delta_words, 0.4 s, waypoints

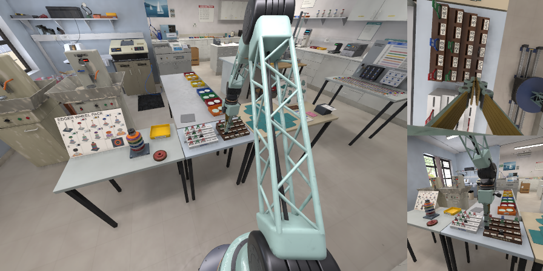R 189 681 873, -1 100 0, 33 0 -94, 2. Camera 786, 0 65 76, 100 0 0

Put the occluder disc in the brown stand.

R down 9 tipright 1 close 2
